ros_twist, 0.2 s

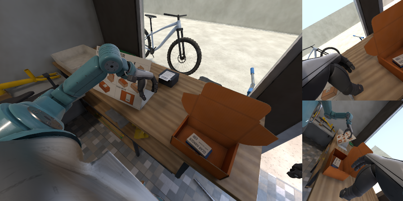R 396 -241 202, 12 27 -95, 40 87 30, 73, tips 15 3 124, 21 91 125, 4 91 126. L 427 286 208, 1 -24 -97, -100 6 -2, 52, tips 15 -14 124, 21 -80 125, 4 -80 125. Base. Head 38 46. Camera 135 49 555, 55 43 -72, 61 -79 0

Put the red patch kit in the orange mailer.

right_twist: {linear: {x: 0.000, y: 0.000, z: 0.000}, angular: {x: 0.00, y: 0.00, z: 0.00}}
right_gripper: {position: 0.073}
right_thumb: {thumb_x: 0.000, thumb_y: 0.000, thumb_z: 0.000}
right_index: {index_x: 0.000, index_y: 0.000, index_z: 0.000}
right_middle: {middle_x: 0.000, middle_y: 0.000, middle_z: 0.000}
left_twist: {linear: {x: 0.002, y: 0.260, z: 0.101}, angular: {x: -0.18, y: -0.08, z: 0.71}}
left_gripper: {position: 0.053}
left_thumb: {thumb_x: 0.000, thumb_y: 0.000, thumb_z: 0.000}
left_index: {index_x: 0.000, index_y: 0.000, index_z: 0.000}
left_middle: {middle_x: 0.000, middle_y: 0.000, middle_z: 0.000}
cmd_vel: {linear: {x: 0.000, y: 0.000}, angular: {z: 0.00}}
head: {pan: 0.00, tilt: 0.00}
